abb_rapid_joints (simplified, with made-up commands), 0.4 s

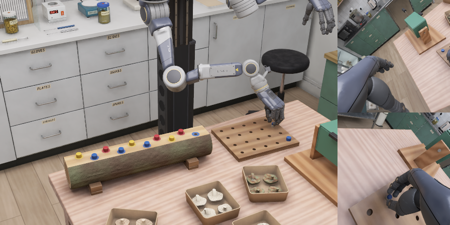R joints 0 47 -62 73 19 -66 37, 540 89 907, 0 0 -100, 91 41 0, 10, tips 15 34 125, 24 59 126, 6 59 126, -10 40 66, -22 39 59. L joints -29 104 62 105 -74 -104 -71, 458 320 1236, 0 0 -100, -100 0 0, 96, tips 15 12 123, 21 -106 124, 4 -106 125, -13 -107 122, -28 -104 102. Torso joints 654. Base. Camera 1801 -1053 1915, -76 40 -51, 47 88 -1
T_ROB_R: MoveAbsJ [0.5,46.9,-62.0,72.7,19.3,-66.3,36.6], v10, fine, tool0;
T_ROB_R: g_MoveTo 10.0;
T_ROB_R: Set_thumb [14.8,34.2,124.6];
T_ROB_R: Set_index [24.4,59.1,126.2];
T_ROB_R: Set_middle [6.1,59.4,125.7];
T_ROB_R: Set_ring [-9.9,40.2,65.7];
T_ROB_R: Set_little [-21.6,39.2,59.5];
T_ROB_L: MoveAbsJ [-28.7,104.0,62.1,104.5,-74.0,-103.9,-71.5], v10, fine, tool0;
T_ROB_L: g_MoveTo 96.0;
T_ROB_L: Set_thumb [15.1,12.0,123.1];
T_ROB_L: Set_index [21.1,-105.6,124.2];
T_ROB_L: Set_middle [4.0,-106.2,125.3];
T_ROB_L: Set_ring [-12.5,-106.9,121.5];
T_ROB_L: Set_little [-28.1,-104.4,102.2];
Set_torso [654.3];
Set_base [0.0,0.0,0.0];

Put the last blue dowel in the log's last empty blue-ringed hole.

T_ROB_R: MoveAbsJ [0.4,45.9,-62.3,71.7,18.4,-64.7,36.7], v30, fine, tool0;
T_ROB_R: g_MoveTo 0.0;
T_ROB_R: Set_thumb [15.6,41.8,123.0];
T_ROB_R: Set_index [23.3,52.3,125.6];
T_ROB_R: Set_middle [6.1,55.2,124.5];
T_ROB_R: Set_ring [-9.9,40.2,64.8];
T_ROB_R: Set_little [-21.0,39.3,58.5];
